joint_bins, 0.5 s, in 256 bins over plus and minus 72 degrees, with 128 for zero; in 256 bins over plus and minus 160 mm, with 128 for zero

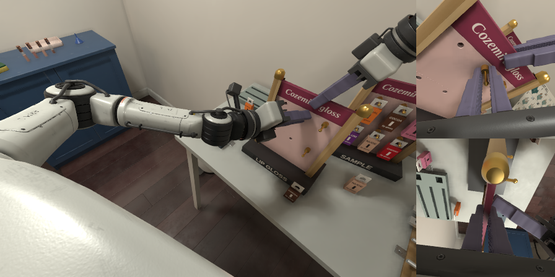R joints 96 21 -83 66 102 -78 -26, 597 -31 271, 13 40 -91, -95 31 0, 9. L joints 65 40 -86 112 -7 -33 -38, 579 -13 225, 75 -62 -21, -15 -47 87, 13. Torso joints 391. Base. Head 28 49. Camera 138 37 557, 58 31 -75, 47 -88 0

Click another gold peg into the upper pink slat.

128 128 128 128 128 128 128 1 127 130 128 132 127 126 128 0 128 128 128 128 128 128
